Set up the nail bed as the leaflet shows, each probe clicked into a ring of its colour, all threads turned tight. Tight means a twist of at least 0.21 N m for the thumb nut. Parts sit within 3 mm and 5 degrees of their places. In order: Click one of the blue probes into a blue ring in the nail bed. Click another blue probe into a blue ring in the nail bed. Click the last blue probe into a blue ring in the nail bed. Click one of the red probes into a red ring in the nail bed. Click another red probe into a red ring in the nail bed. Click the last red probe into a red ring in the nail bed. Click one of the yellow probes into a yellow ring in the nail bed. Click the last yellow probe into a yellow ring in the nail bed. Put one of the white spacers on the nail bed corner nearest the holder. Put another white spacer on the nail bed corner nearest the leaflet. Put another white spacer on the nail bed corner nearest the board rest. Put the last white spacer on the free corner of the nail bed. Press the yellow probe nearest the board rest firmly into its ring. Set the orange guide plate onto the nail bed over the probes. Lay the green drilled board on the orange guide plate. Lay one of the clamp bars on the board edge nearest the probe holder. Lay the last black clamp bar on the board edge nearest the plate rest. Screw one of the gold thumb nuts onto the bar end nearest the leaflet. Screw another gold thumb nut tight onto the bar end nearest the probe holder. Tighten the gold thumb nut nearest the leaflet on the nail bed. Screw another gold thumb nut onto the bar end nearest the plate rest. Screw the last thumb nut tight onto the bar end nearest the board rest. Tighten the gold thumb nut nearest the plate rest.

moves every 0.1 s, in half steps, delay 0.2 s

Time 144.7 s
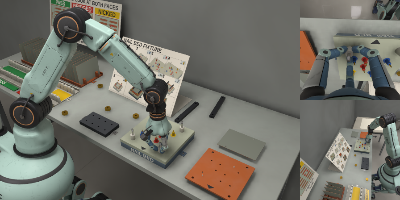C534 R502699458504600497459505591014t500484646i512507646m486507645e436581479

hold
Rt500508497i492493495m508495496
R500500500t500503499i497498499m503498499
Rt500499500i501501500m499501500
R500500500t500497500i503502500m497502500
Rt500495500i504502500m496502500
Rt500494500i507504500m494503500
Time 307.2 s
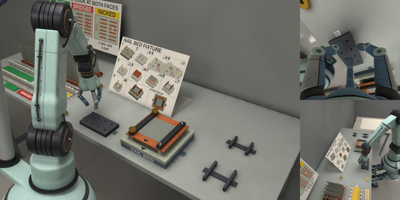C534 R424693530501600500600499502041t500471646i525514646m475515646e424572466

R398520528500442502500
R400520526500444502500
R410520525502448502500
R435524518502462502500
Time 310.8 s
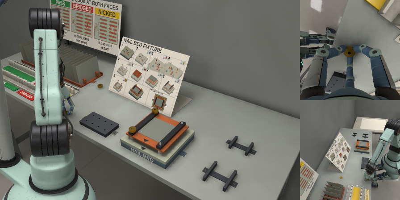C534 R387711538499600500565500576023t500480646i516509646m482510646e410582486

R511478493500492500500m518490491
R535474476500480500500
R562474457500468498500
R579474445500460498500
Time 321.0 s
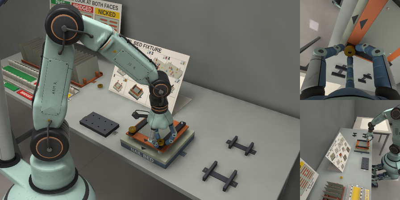C534 R503689458500600501555499584034t500475646i521512646m478513647e438569449

R500500500500384500500
R500500500498384500500
R500500500498382500500
R500500500500388500500
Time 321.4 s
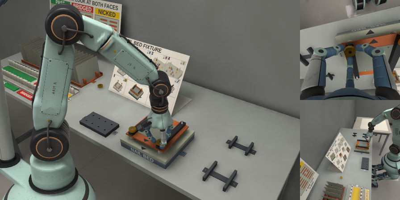C534 R503689458500600501470499595034t500475646i521512646m478513647e438570449

R500500500500430500500
hold
R500500500500496500500
hold
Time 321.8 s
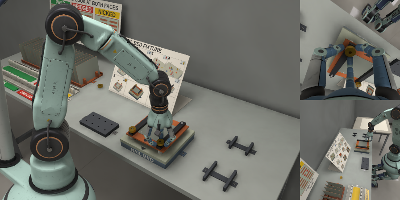C534 R503689458500600500419500559034t500475646i521512646m478513647e438570449

hold
Rt500505500i496498500m505497500
R500500500500502500500
Rt500505500
R500500500500504500500t500505500i501500500m505497499
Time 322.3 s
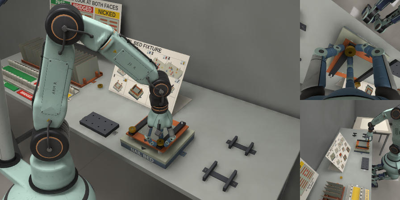C534 R503689458500600500419500558030t500477647i520512646m480512647e438570449

R500500500500508500500t500501500i498499500m502498499
R500500500500520500500t500507497i490494496m510494495
R500500500500558500500t500511494i483491491m516490491
R500500500500596500500t500512494
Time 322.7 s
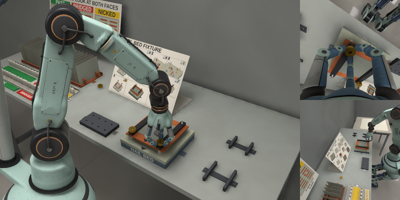C534 R503689458500600500422500563026t500480647i520511647m482511647e438570449

R500500500500614500500t500512494i484491491m516489491
R500500500500616500500t500514494i482491491m517488490
R500498500500616500500t500515492i480490489m519487488
R500498500500618500500t500516492i479489488m520486487
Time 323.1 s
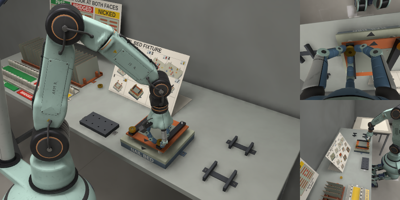C534 R503690458500600500482500598023t500481646i518510646m484510646e438570449

R500498500500620500500
R500498500500618500500
R500498500500616498500
R500498500500618498500
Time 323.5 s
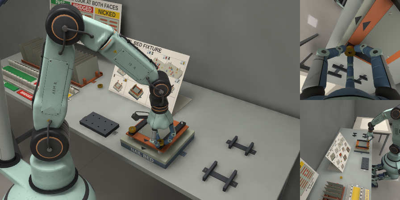C534 R503690458500600500564500577023t500481646i517510646m484510646e438570449

R500498500500618500500
R502498500502620500500
R502498500500618500500
R500498500500616500500
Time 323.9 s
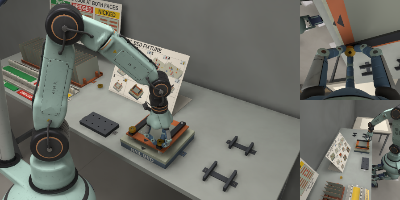C534 R503690458500600500600500499023t500481646i517510646m484510646e438570449

R500498502500616498500
R500498500500618498500
R502498500500618500500i481489489
R502498500500620500500
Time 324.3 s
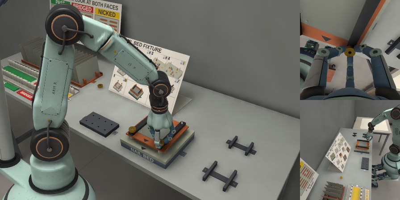C534 R503690458500600500564500423023t500481646i517510646m484510646e438570449

R502498500500620500500
R502498500500616500500
R502498500500618500500
R502498500500620498500
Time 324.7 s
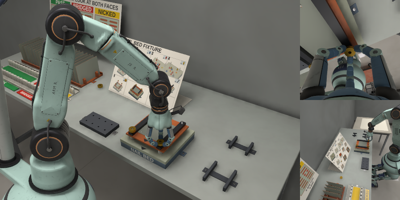C534 R503690458499600500480500402023t500481646i517510646m484510646e438570449

R502498500500616498500
R502498500500610500500
R502498500500570500500i481488489m519486488
hold
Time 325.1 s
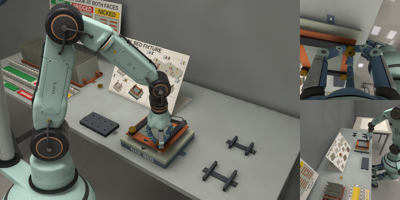C534 R503690458500600501412500453023t500481646i517510646m484510646e438570449

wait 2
Rt500509496i490494495m510492495
R502498500500498500500t500499500i499500500m501500500
R502498500500492500500t500498500i502501500m498501500
R502498500500478500500t500496500i503502500m497502500
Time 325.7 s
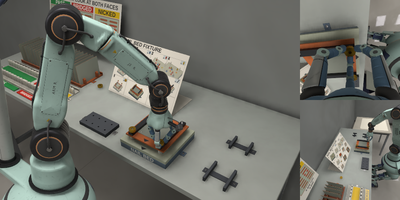C534 R503690458500600501404500472023t500481646i517510646m483510647e438570449

R500498500500440500500m498501499
R500500500500402500500
R500500500500386500500i501500500m498501500
R500500500500384500500t500499500
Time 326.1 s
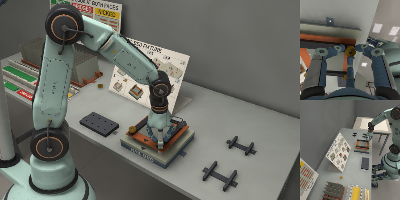C534 R503689458500600501418500442031t500477646i520512646m481512647e438570449

R500500500500384500500
R500500500500384500500i501500500m499500500
R500500500500382500500
R500500500500384500500t500499500
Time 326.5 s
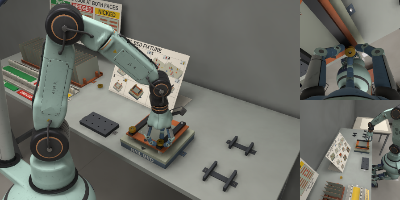C534 R503689458500600500492500400033t500476646i521512646m479513647e438570449

R500500500500380500500
R500500500500382500500
R500500500500384500500
R500500500500382500500
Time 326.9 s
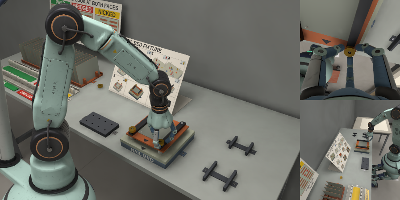C534 R503689458500600500571500430034t500475646i521512646m478513647e438570449

R500500500500382500500
R500500498500384500500
R500500498500384500500
R500500500500384500500
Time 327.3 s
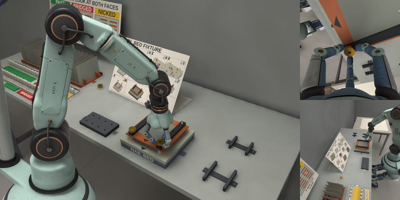C534 R503689458500600501599500511034t500475646i521512646m478513647e438570449

R500500502500384500500
R500500500500382500500
R500500500500382500500
R500500500498384500500
